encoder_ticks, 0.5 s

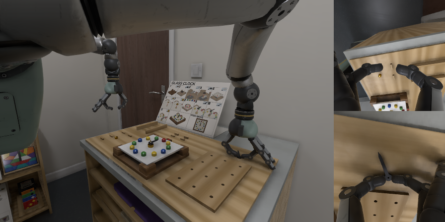R joints 105 25 -131 70 -62 24 -147, 647 -271 14, 0 -1 -100, 22 -98 1, 10, tips 0 -16 128, 23 97 134, 0 11 130, -23 97 134. L joints 127 54 -126 112 -78 17 -52, 484 327 124, 0 0 -100, 97 -26 0, 24, tips 0 22 129, 23 -102 129, 0 -20 131, -23 -103 129. Torso joints 707. Base. Camera 93 -452 303, 69 69 -22, 71 -71 0
3248,2335,555,2842,1343,2321,372,10,0,-16,128,23,97,134,0,11,130,-23,97,134,3490,2666,617,3326,1162,2240,1460,24,0,22,129,23,-102,129,0,-20,131,-23,-103,129,707,0,0,2048

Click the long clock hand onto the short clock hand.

3324,2368,621,3012,1279,2288,504,0,0,-10,126,23,87,140,0,3,126,-23,87,140,3490,2667,617,3327,1162,2240,1460,24,0,22,129,23,-103,130,0,-19,131,-23,-103,129,707,0,0,2048
